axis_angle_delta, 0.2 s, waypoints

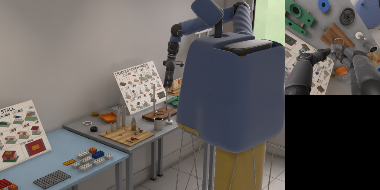R 660 -262 942, 6 15 -99, -74 67 6, 9, tips 0 -16 176, 15 15 177, -15 16 178. Base. Camera -1339 1729 1815, 71 -63 -32, -66 -75 0

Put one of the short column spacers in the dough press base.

position: -0.1 -0.1 -2.8; rotation: 0.72 -0.69 -0.05 9.6; gripper: 0.0; thumb: 0.0 1.0 -0.5; index: 0.0 -0.9 -0.4; middle: 0.0 -0.8 -0.3
base: 0.0 0.0 0.0
